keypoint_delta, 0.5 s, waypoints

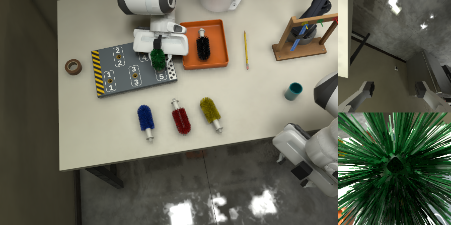R -87 960 573, -11 54 -84, -99 0 12, 33. L 294 843 151, -34 91 -24, 66 5 -75, 70. Camera 1013, -5 93 37, 100 6 0

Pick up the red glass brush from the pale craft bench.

R448501501586499532591499486 L500500500
